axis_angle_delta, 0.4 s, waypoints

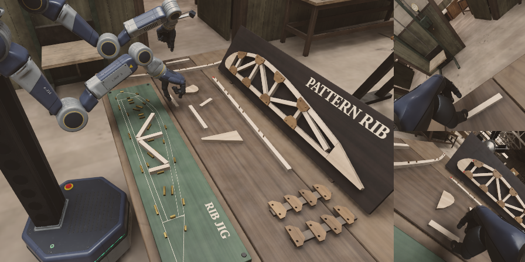R 555 -11 44, 0 0 -100, 95 32 0, 17, tips 15 25 124, 15 69 126, 6 43 74, -10 40 66, -21 40 59. L 562 374 89, 0 0 -100, 25 -97 0, 16, tips 15 -25 124, 15 -69 126, 6 -44 74, -10 -40 66, -21 -39 59. Base. Camera 532 -1007 659, 8 78 -62, 99 -12 -2

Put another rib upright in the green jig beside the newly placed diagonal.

right position: 0.0 0.1 -2.5; gripper: 1.7; thumb: 0.0 0.0 0.0; index: 0.0 0.0 0.0; ring: 0.0 0.0 0.0; little: 0.0 0.0 0.0
left position: 0.5 -0.8 -3.8; rotation: -0.05 0.08 -1.00 0.5; gripper: 1.7; thumb: 0.0 0.0 0.0; index: 0.0 0.0 0.0; middle: 0.0 0.0 -0.1; ring: 0.0 0.0 0.0; little: 0.1 0.0 0.0
base: 0.0 0.0 0.0
